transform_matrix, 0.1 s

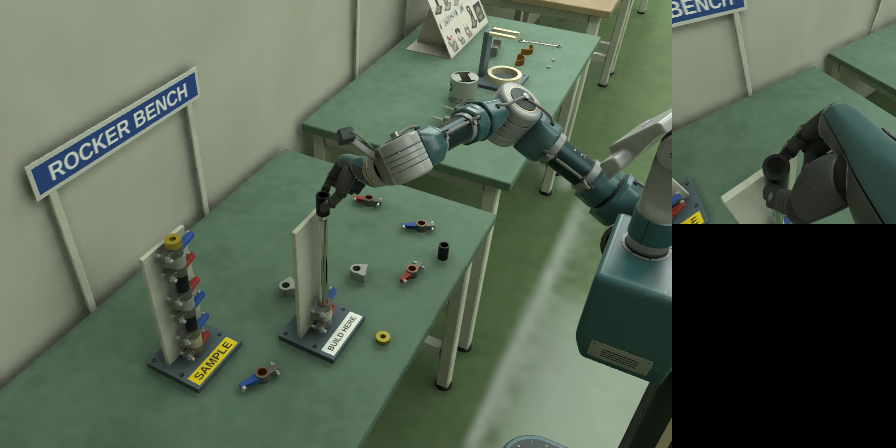R 601 149 1104, 47 34 -82, 58 -81 -1, 12, tips 16 27 124, 16 64 126, 7 45 63, -10 43 56, -22 42 51. Base. Camera 96 978 1825, 39 -67 -63, -87 -50 0
matrix: 0.666 0.582 0.467 0.601 0.470 -0.813 0.342 0.149 0.579 -0.008 -0.815 1.104; gripper: 0.012; thumb: 0.016 0.027 0.124; index: 0.016 0.064 0.126; middle: 0.007 0.045 0.063; ring: -0.010 0.043 0.056; little: -0.022 0.042 0.051
base: 0.000 0.000 0.000

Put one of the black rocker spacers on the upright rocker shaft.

matrix: 0.666 0.581 0.468 0.601 0.470 -0.814 0.342 0.148 0.579 -0.008 -0.815 1.092; gripper: 0.000; thumb: 0.017 0.042 0.119; index: 0.018 0.047 0.120; little: -0.021 0.042 0.051
